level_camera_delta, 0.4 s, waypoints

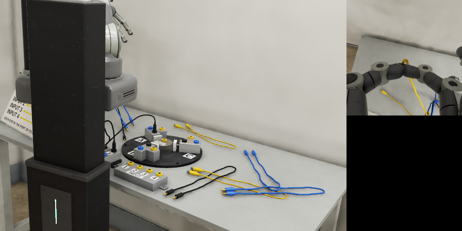R -296 228 2045, 23 85 48, 90 0 -44, 0, tips 0 -13 159, 30 94 176, 0 6 161, -30 95 176. Base. Camera 636, 2 30 96, 100 -6 0

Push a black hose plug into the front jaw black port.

R500500500500500500501t500518486i500501500m500472477r500499500 B500500500
